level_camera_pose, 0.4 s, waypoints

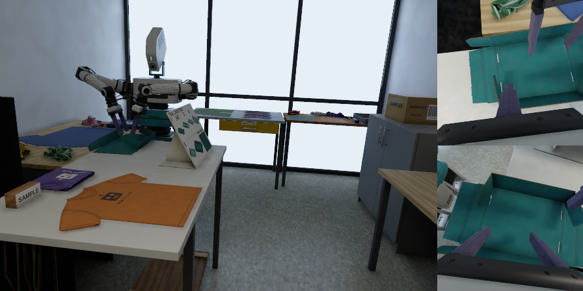R -581 417 1945, 34 94 -1, -2 0 -100, 110. L -482 387 1793, -28 96 3, 9 0 100, 0. Base. Camera 480, 1 24 97, 100 -4 0
R355604736534594499498500400110 L380597698472596503509500600000 B500500500

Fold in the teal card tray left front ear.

R348596742532595497492500400058 L378598710468595503509500600040
